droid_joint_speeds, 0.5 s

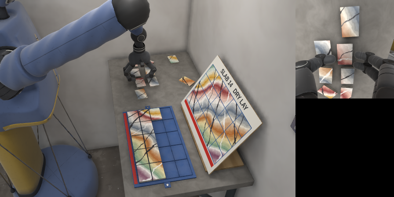R joints 121 10 -118 117 -57 18 11, 603 75 875, 0 0 -100, -100 -6 0, 48, tips 0 -36 158, 15 35 161, -15 35 160. Torso joints 557. Base. Camera 539 -1137 1810, 6 74 -66, 100 -10 -1

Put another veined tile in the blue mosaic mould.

[-0.01, 0.00, -0.01, 0.00, 0.01, 0.00, -0.12, 0.68, 0.000, 0.000, 0.000, 0.000, 0.000, 0.000, 0.000, 0.000, 0.000, 0.000, 0.000, 0.000, 0.000]
